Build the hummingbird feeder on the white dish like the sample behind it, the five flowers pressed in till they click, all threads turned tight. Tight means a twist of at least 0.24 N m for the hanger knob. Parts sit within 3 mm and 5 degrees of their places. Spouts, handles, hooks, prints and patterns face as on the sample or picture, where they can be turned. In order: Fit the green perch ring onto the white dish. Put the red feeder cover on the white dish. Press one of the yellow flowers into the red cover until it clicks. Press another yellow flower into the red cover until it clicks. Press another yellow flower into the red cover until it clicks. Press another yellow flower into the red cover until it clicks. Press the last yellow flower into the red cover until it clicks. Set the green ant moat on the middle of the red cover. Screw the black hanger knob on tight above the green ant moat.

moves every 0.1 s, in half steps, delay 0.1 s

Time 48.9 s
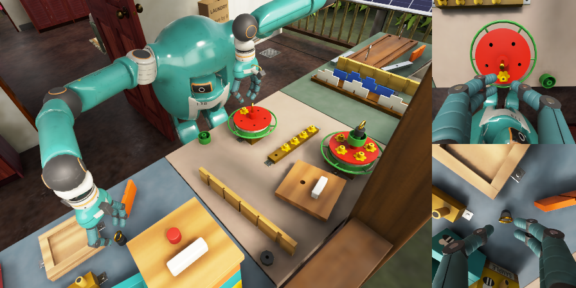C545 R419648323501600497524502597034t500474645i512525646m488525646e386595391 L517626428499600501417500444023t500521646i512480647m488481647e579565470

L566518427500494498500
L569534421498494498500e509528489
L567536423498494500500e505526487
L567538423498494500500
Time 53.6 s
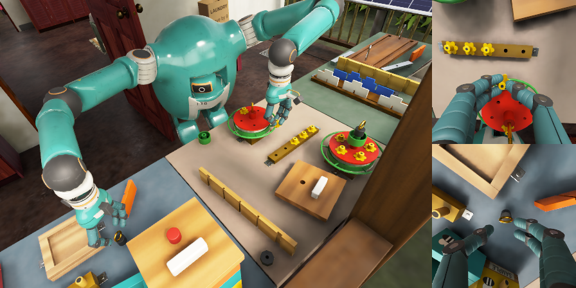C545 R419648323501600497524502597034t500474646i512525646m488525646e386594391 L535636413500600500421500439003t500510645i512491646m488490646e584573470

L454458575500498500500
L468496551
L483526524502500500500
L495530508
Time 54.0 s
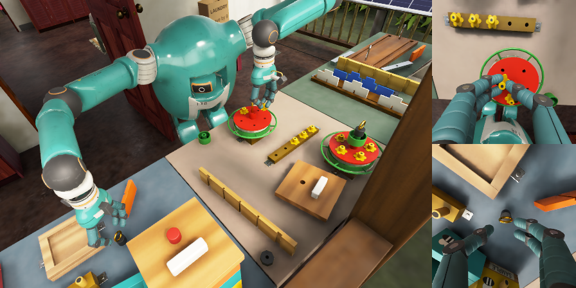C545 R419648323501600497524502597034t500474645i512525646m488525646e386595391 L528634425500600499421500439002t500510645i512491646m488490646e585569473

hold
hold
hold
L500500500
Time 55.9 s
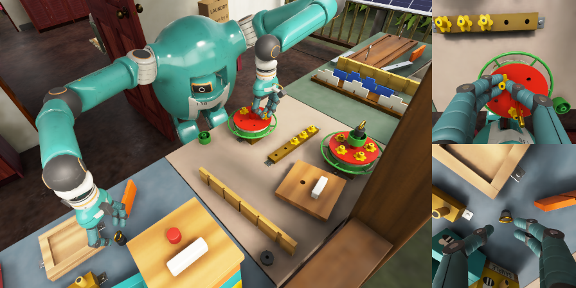C545 R419649323501600497524502597034t500474646i512525646m488525646e386595391 L529642422500600500416500446002t500510645i512491646m488490646e586574470

L492524503
L492524503
hold
hold
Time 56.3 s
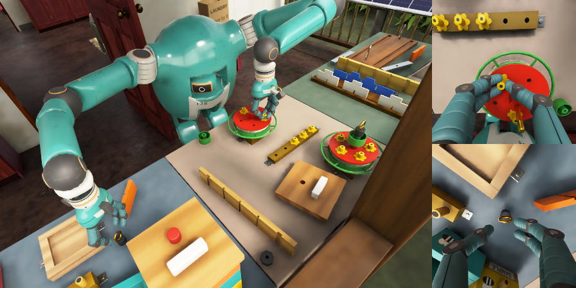C545 R420648323501600497524502597034t500474646i512525646m488525646e386595391 L529642422501600499416500446003t500509644i512489646m488488646e585574470

hold
L498516504t500495498i500505499m500506499
L500510502t500498500i500502500m500502500
L502508502t500501500i500499500m500499500
L502506500t500502500i500498500m500498500
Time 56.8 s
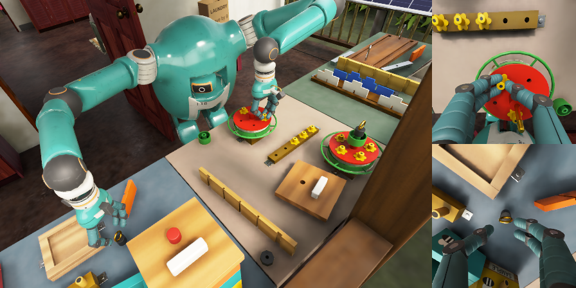C545 R419649323501600497524502597034t500474646i512525646m488525646e386595391 L529642422500600500416500446003t500509645i512489646m488488646e585574470

L502506500t500504500i500496500m500496500
L502502500t500505500i500495500m500495500
L504494500t500510501i500491501m500491501
L504484500t500510501i500491501m500491501e499486508
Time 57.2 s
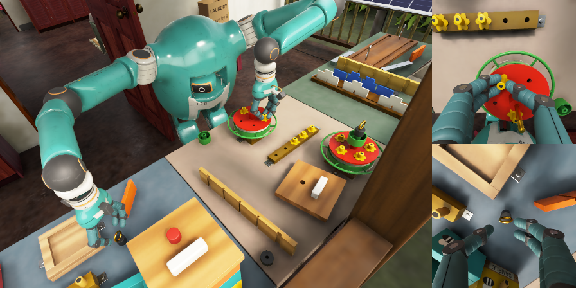C545 R419649323501600497524502597034t500474646i512525646m488525646e386595391 L529642422500600500416500446010t500513644i512486646m488485646e586575470

L502470500t500506501i500495501m500496501
L500464500500498500500i500499500m500501500
L505468494500484500500i500501500m500502500
L511478491500470500500
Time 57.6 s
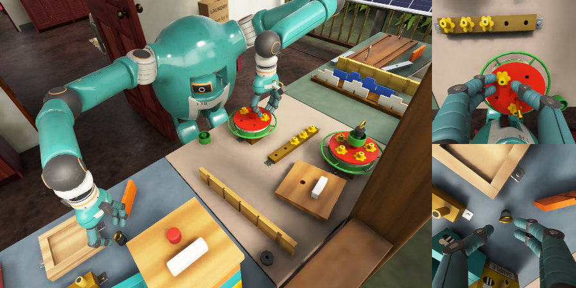C545 R419648323501600497524502597034t500474645i512525646m488525646e386595391 L530636422500600500417500445024t500521646i512480647m488480647e585571472

L522492484500464500500i500501500
L530506479500464500500
L535514478500462500500
L533516475500462500500
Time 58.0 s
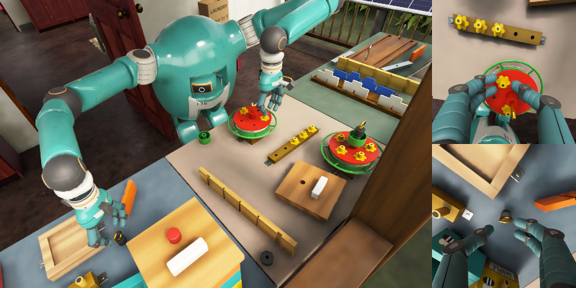C545 R419648323501600497524502597034t500474645i512525646m488525646e386595391 L535635419500600500434500425023t500521646i512481647m488481647e586572473

L533516475500462500500
L533516475500462498500e502502500
L535514476500464498500
L533514475498464500500
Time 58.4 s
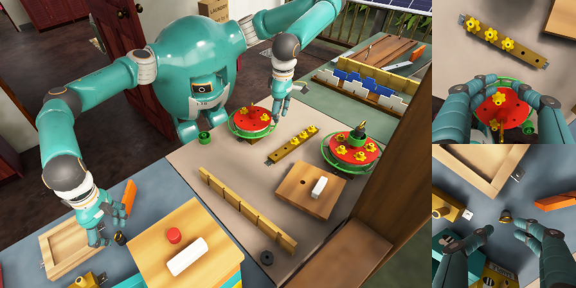C545 R419648323501600497524502597034t500474646i512525646m488525646e386594391 L542638413500600500458500409023t500521646i512481647m488481647e587573473

L533516477498462500500
L535516476500462500500
L533516475500462500500
L528520479500464500500
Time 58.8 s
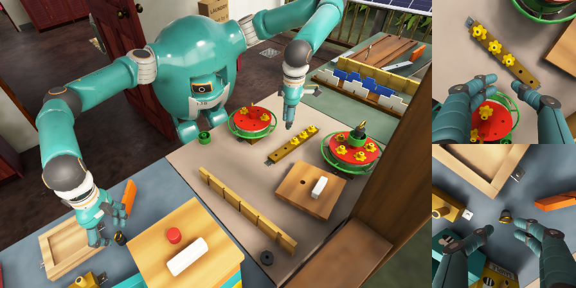C545 R419649323501600497524502597034t500474646i512525646m488525646e386594391 L550642408500600500485500401023t500521646i512481647m488481647e587575472

L522524484500464498500
L517530490500464498500e497504494
L509536493500472500500
L504538496500482500500
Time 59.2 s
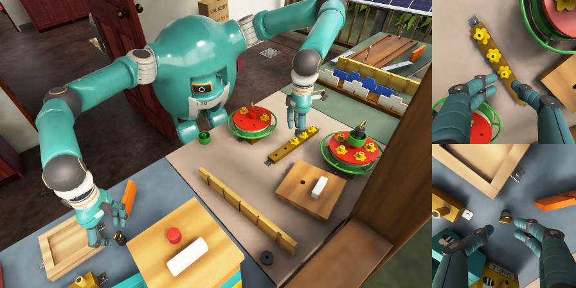C545 R419649323501600497524502597034t500474646i512525646m488525646e386595391 L554648405500600500512500401023t500521646i512481647m488481647e587577471

L500524500498492500500
L500510502
L500500500500500500500
hold
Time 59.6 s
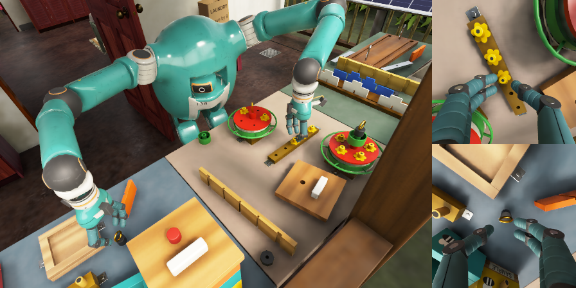C545 R419648323501600497524502597034t500474646i512525646m488525646e386595391 L554652405500600500517500402023t500521646i512481647m488481647e587578470

hold
hold
L500512500500506500500
L500524500500510500500
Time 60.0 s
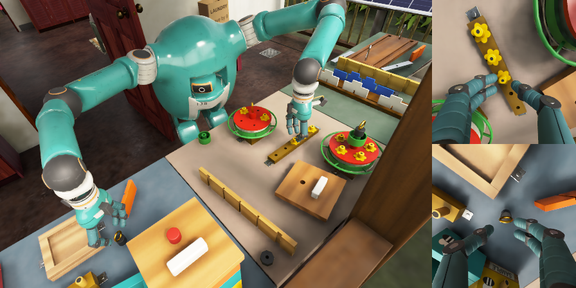C545 R419648323501600497524502597034t500474645i512525646m488525646e386595391 L554652405500600500517500401023t500521646i512481647m488481647e587579470

L500526500
L500518500
L500510500
hold
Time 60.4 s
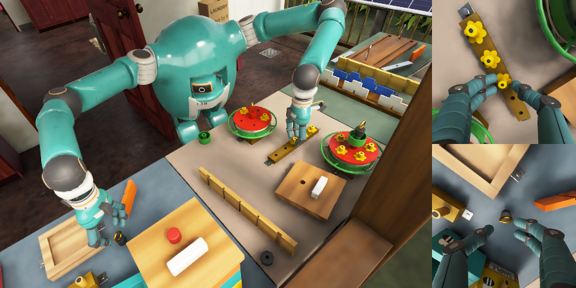C545 R419649323501600497524502597034t500474645i512525646m488525646e386595391 L554657405500600500513500401023t500521646i512481647m488481647e588581469

hold
hold
Lt500495500i500505500m500505500
hold
Lt500495500i500505500m500505500
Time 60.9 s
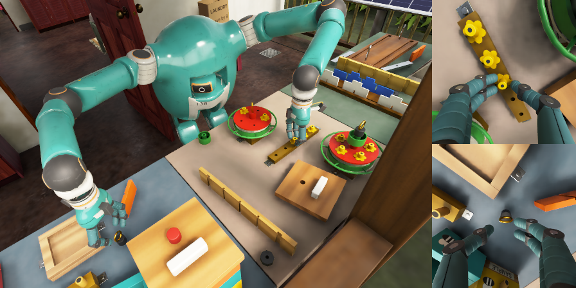C545 R419649323501600497524502597034t500474646i512525646m488525646e386595391 L554657405500600500513500401016t500517646i512484647m488484647e588581469

Lt500495500i500505500m500505500
Lt500495500i500505500m500505500
Lt500495500i500505500m500505500
Lt500495500i500505500m500505500
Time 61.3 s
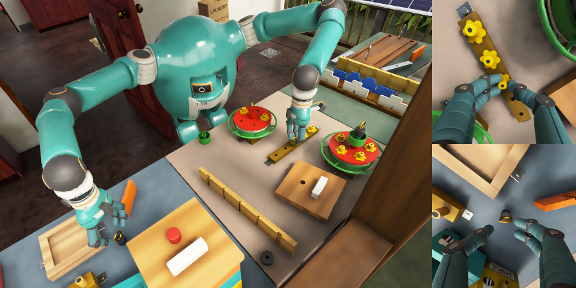C545 R419649323501600497524502597034t500474646i512525646m488525646e386595391 L554657405500600500513500401007t500512646i512489647m488489647e588581469

Lt500498499i500501499m500501499
Lt500495497i500504498m500503498
Lt500492496i500506497m500506497
Lt500491496i500507497m500507497
hold
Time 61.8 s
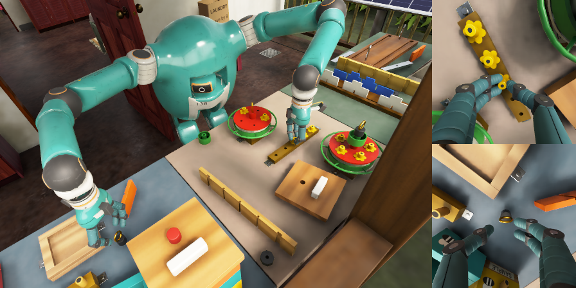C545 R419649323501600497524502597034t500474646i512525646m488525646e386595391 L554657405500600500513500401004t500511645i512489646m488489646e588581469

hold
hold
L500490500
L498478500
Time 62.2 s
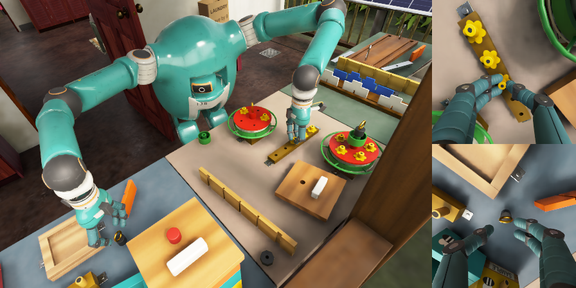C545 R419649323501600497524502597034t500474645i512525646m488525646e386595391 L554657405500600500513500401004t500511645i512490646m488490646e588580469

L496458502
L487446507
L460438514
L431438523e478458500
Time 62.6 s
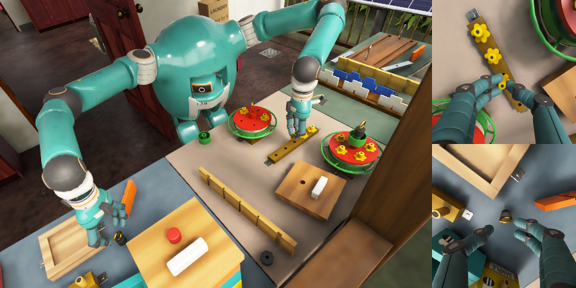C545 R419649323501600497524502597034t500474646i512525646m488525646e386595391 L552647406500600500513500401003t500510645i512490646m488490646e586575471

L414442529e470454495
L410448532
L410450532
L410448530
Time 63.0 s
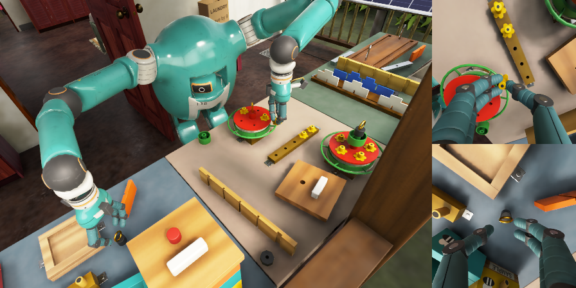C545 R419649323501600497524502597034t500474646i512525646m488525646e386595391 L534635412500600500513500401003t500510645i512490646m488490646e580566469

L408448530
L408456532
L414490531500500500500
L429526524
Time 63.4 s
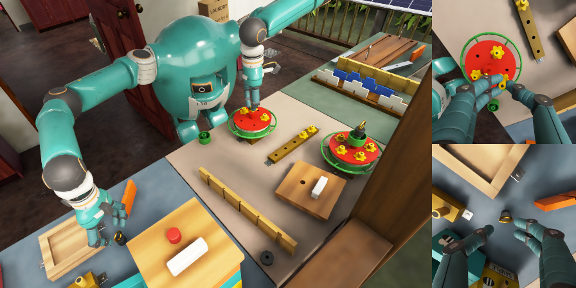C545 R419649323501600497524502597034t500474646i512525646m488525646e386595391 L514625418500600500513500401003t500510645i512490646m488490646e570560465

L458548514e476504477
L483552506
L498534502
hold
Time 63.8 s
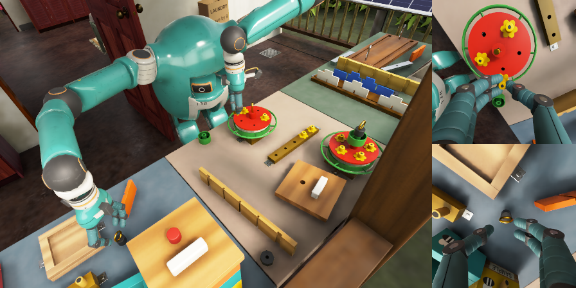C545 R419649323501600497524502597034t500474646i512525646m488525646e386595391 L506635421500600500513500401003t500510645i512490646m488490646e567562461

hold
L500500500
hold
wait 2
L506506499500496502500
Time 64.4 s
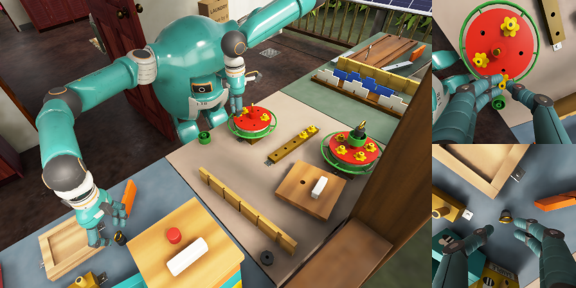C545 R419649323501600497524502597034t500474646i512525646m488525646e386595391 L506635421500600500513500401003t500510645i512490646m488490646e567562461

L514512500502492502500
L516516502502492502500
L512518501502494502500
L508520501
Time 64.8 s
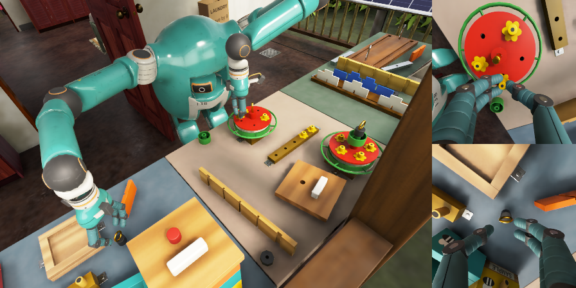C545 R419649323501600497524502597034t500474646i512525646m488525646e386595391 L509638421498600501518501402003t500510645i512490646m488490646e570564462

L504518500
L500512500
hold
hold
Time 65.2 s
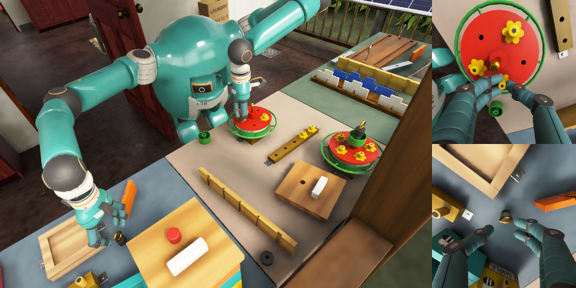C545 R419649323501600497524502597034t500474646i512525646m488525646e386595391 L509641421498600501519502402003t500510645i512490646m488490646e570565461

hold
L502508500
L504516500
L506522503
L510526505
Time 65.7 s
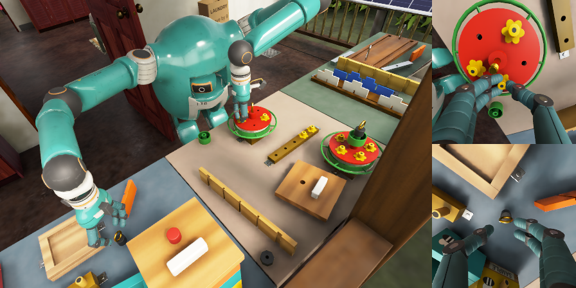C545 R419648323501600497524502597034t500474646i512525646m488525646e386595391 L509642421498600500519501402003t500510645i512490646m488490646e571565461

hold
L510524503
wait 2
L506516503t500496499i500503499m500503499
L504510502t500500501i500501500m500501500
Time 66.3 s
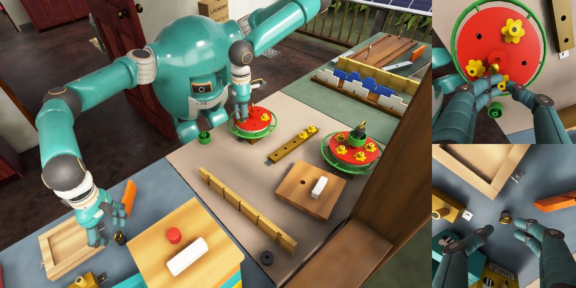C545 R419649323501600497524502597034t500474646i512525646m488525646e386595391 L510643421498600500519500402003t500510644i512490646m488490646e571566461

L502508500t500502500i500498500m500498500
L502506500t500503500i500497500m500497500
L502504500t500505500i500496500m500496500
L500502500t500508501i500493501m500493501
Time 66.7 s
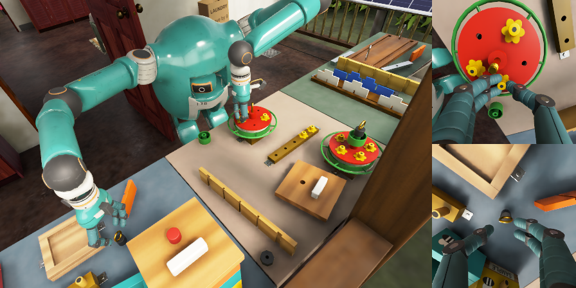C545 R419649323501600497524502597034t500474645i512525646m488525646e386595391 L510643421498600501519501402006t500511644i512488645m488488646e571566461

L500494500t500510502i500492501m500492501
L498484500t500506501i500491501m500491501
L498470500i500496501m500495501
L500462500500498500500i500500501m500499500
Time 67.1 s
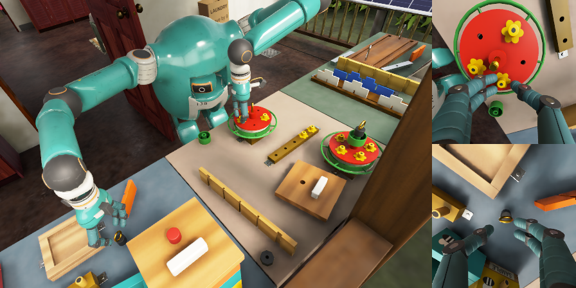C545 R419648323501600497524502597034t500474646i512525646m488525646e386595391 L509639421498600501519501402023t500520645i512479646m488480647e571564462

L502456500500492500500i500502500m500501500e496476516
L504452498500484500500
L516448498500476498500
L529448495500470498500m500501500
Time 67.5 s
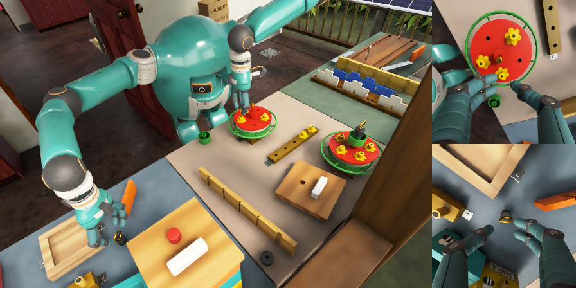C545 R419648323501600497524502597034t500474646i512525646m488525646e386595391 L511629421498600501529501404022t500520645i512481647m488480647e570559466

L543460493500466500500
L557482490500466500500
L572506486500466498500
L584524485500466498500
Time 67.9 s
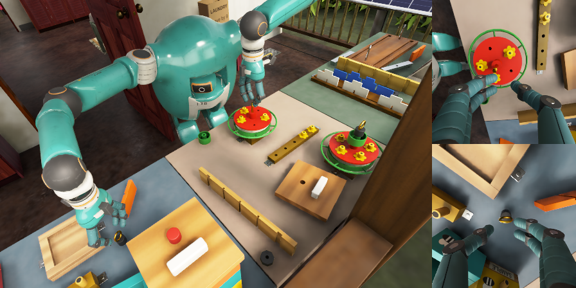C545 R419648323501600497524502597034t500474645i512525646m488525646e386595391 L523624419499600500553501415022t500520645i512481646m488481647e576559472

L588534485500468498500e537516528
L592538484500468498500
L590536484500468500500
L590538484500468500500
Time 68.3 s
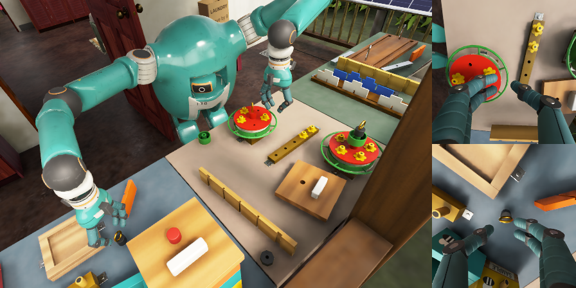C545 R419648323501600497524502597034t500474646i512525646m488525646e386595391 L542632416499600501572501430022t500520645i512481646m488481647e584563477

L590538484498468498500
L586542485498466498500
L570552487500466498500
L551562491500470498500
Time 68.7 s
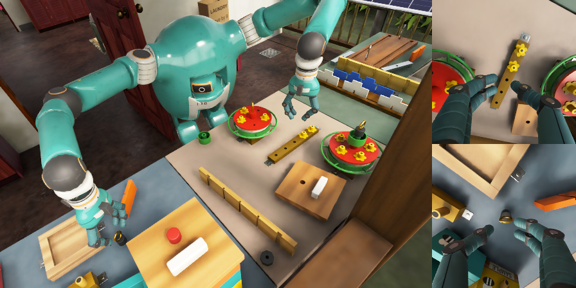C545 R419648323501600497524502597034t500474646i512525646m488525646e386595391 L560641413499600500587501450022t500520645i512481646m488481647e589569480

L529562495500478498500e505518492
L508550497500488500500
L498528500
hold
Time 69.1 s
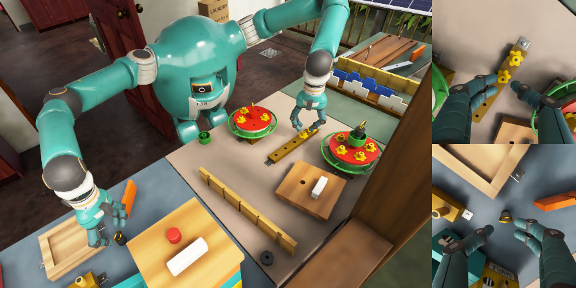C545 R419649323501600497524502597034t500474646i512525646m488525646e386595391 L564652412500600500591500460022t500520645i512481646m488481647e590573479

hold
hold
hold
L500512500500498500500
L500524500500496500500
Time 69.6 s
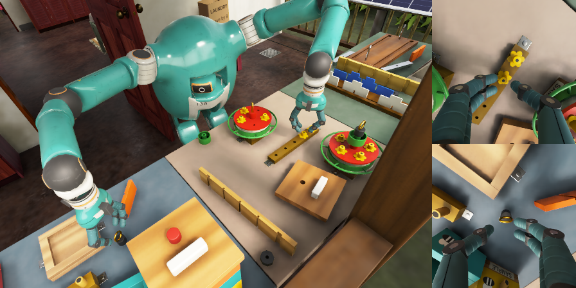C545 R419648323501600497524502597034t500474646i512525646m488525646e386595391 L564653412500600500592500460022t500520645i512481646m488481647e590573479

L500526500
L500518500
L500510500
hold
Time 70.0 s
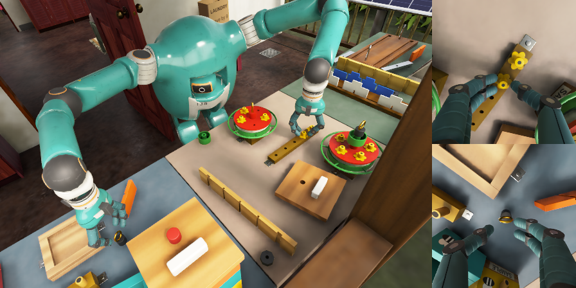C545 R419649323501600497524502597034t500474645i512525646m488525646e386595391 L564657412500600500592500461022t500520645i512481646m488481647e591575478

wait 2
Lt500496500i500505500m500505500
hold
Lt500496500m500505500
Lt500496500i500505500m500505500
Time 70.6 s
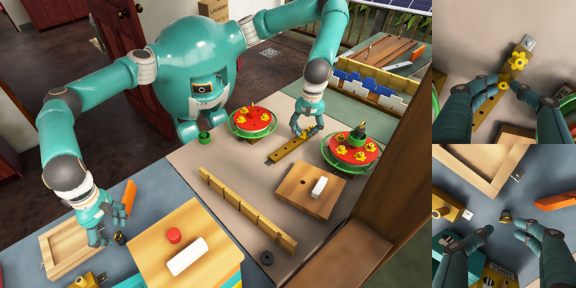C545 R419649323501600497524502597034t500474646i512525646m488525646e386595391 L564657412500600500592500461015t500517645i512485647m488485647e591575478

Lt500496500i500505500m500505500
Lt500496500i500505500m500505500
Lt500496500i500505500m500505500
Lt500501500i500501500m500505500
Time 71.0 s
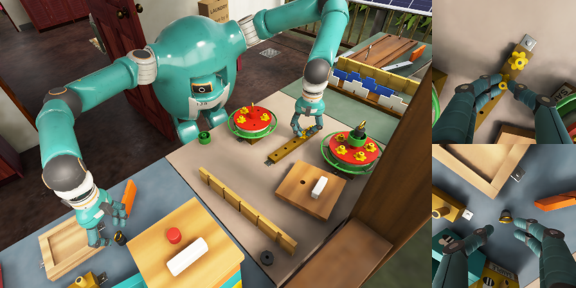C545 R419649323501600497524502597034t500474645i512525646m488525646e386595391 L564657412500600500592500461007t500513645i512489647m488490647e591575478

Lt500498499i500502499m500502499
Lt500494498i500504498m500503498
Lt500491497i500505498m500504498
Lt500493497i500504498m500503498
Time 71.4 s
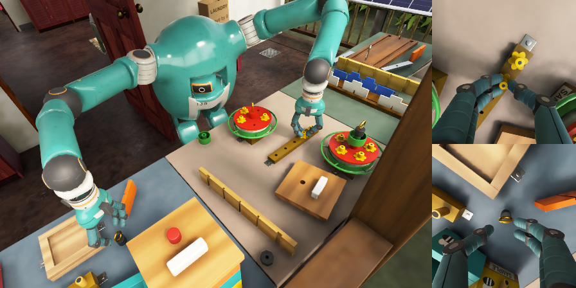C545 R419649323501600497524502597034t500474646i512525646m488525646e386595391 L564657412500600500592500461005t500513645i512490647m488491647e591575478

Li500505498m500505498
hold
hold
L500490500t500494498
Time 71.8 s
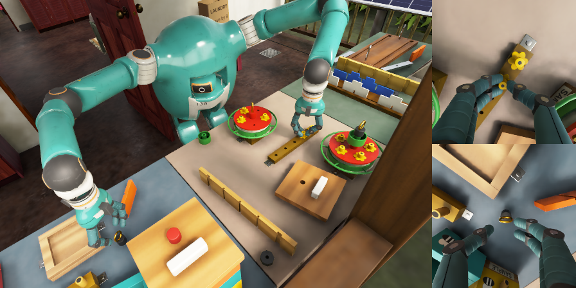C545 R419649323501600497524502597034t500474646i512525646m488525646e386595391 L564657412500600500592500461004t500512645i512490646m488491646e591575478

L500478500
L496460500
L486446500i500505498m500506498
L456442499500498498500t500493497
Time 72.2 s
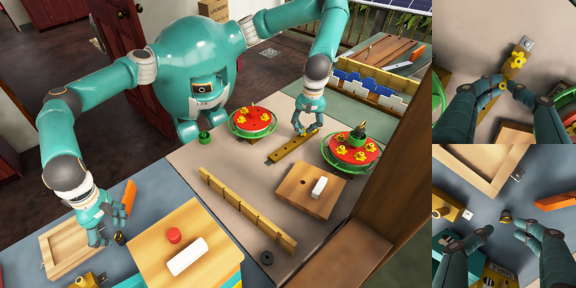C545 R419649323501600497524502597034t500474646i512525646m488525646e386595391 L563651412500600500592500461004t500512645i512490646m488491646e590572479

L426448500i500506498
L405452500500500500500e460460476
L401458499
L399458501
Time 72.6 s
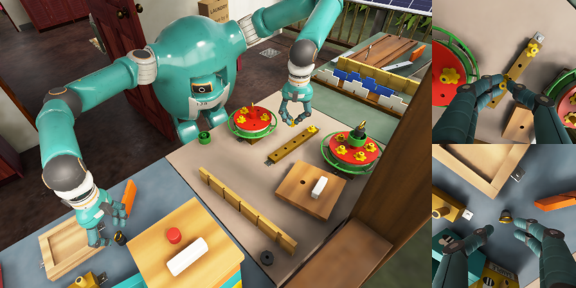C545 R419648323501600497524502597034t500474646i512525646m488525646e386595391 L547639412500600500592500462003t500512645i512491646m488491646e582564474

L399462501
L400462499500498500500
L407474500t500492497
L438504499
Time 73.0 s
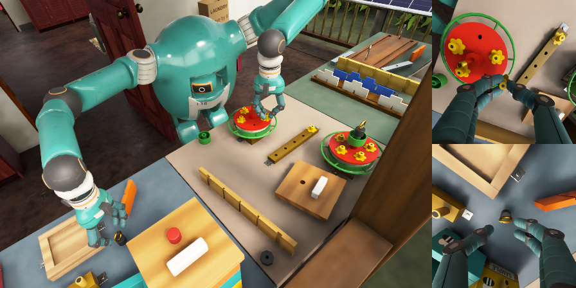C545 R419649323501600497524502597034t500474646i512525646m488525646e386595391 L525631412500600500593500462003t500511645i512491646m488492646e571559467

L470530499
L494528499
L500512502
hold
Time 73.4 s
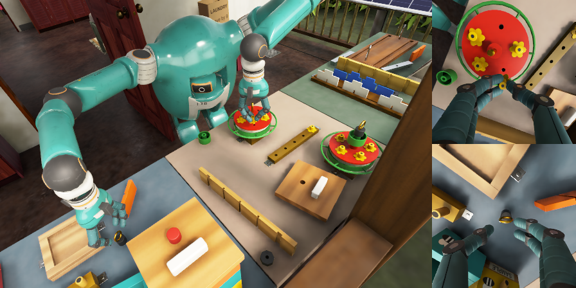C545 R420649323501600497524502597034t500474646i512525646m488525646e386595391 L519635412500600500593500463003t500511645i512491646m488491647e569560464

L500500500
hold
hold
hold
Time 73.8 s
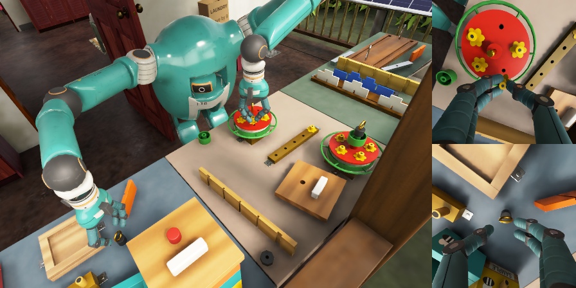C545 R419649323501600497524502597034t500474646i512525646m488525646e386595391 L519636412500600500593500463003t500511645i512491646m488491647e570560464

L503508508500488496500
L508516517503478490500
L506524515503482492500
L503526508502492496500e492498495
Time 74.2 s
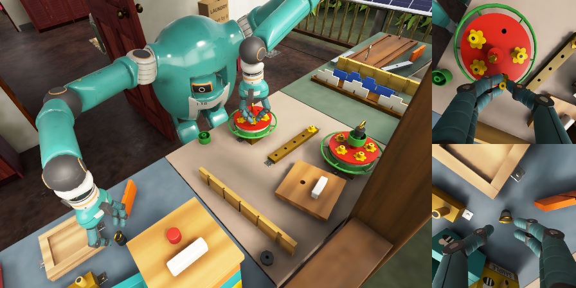C545 R419649323501600497524502597034t500474645i512525646m488525646e386595391 L520639414504600502596496473003t500511645i512491646m488491647e568559464

L502518502
hold
hold
hold
L500508502
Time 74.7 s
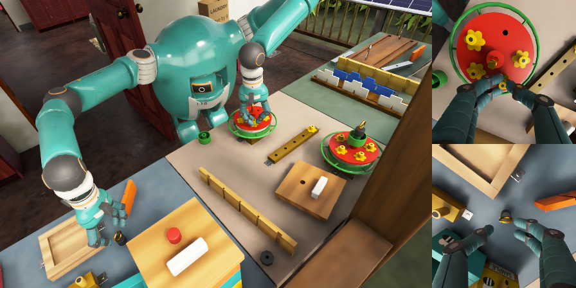C545 R419649323501600497524502597034t500474646i512525646m488525646e386595391 L520641415505600502596496474003t500511645i512491646m488491647e568559464

L500518504
L501522508
L501526510500498500500
L501526510
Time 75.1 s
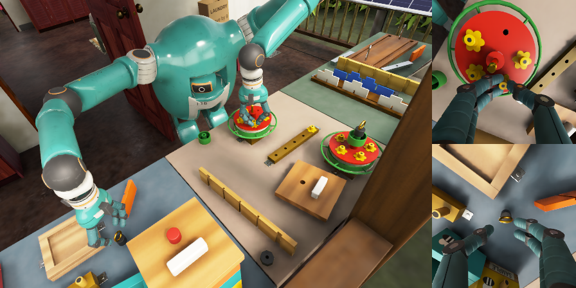C545 R419648323501600497524502597034t500474646i512525646m488525646e386594391 L520642415504600501596496474003t500512645i512492646m488492646e568559464

hold
hold
hold
L503516506t500496498i500503499m500502499
L502510502t500499500i500501500m500501500
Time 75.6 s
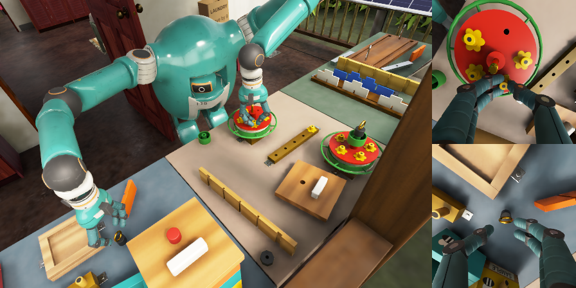C545 R419649323501600497524502597034t500474646i512525646m488525646e386595391 L520642415504600500597496474003t500513645i512492646m488493645e568559464

L502508502t500502500i500498500m500498500
L502506500t500503500i500497500m500497500
L502504500t500504500i500495500m500495500
L502500500t500506500i500491501m500490501
